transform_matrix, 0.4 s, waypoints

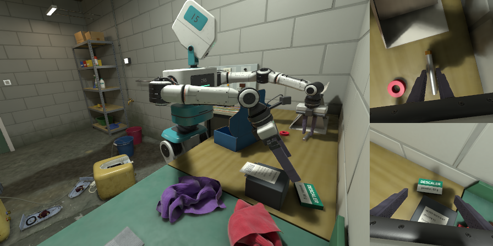R 695 -200 116, 48 24 -84, 45 -89 0, 127. L 621 355 33, 0 17 -98, 100 0 0, 26. Base. Camera 828 -747 437, -72 61 -32, 66 75 -6
right matrix: 0.752 0.453 0.479 0.695 0.383 -0.891 0.242 -0.200 0.536 0.001 -0.844 0.116; gripper: 0.127
left matrix: -0.002 1.000 -0.005 0.621 0.985 0.003 0.173 0.355 0.173 -0.004 -0.985 0.033; gripper: 0.026
base: 0.000 0.000 0.000

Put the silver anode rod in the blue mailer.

right matrix: 0.752 0.453 0.478 0.695 0.383 -0.891 0.242 -0.200 0.536 0.001 -0.844 0.116
left matrix: 0.001 1.000 -0.003 0.621 0.985 -0.001 0.173 0.358 0.173 -0.003 -0.985 0.017
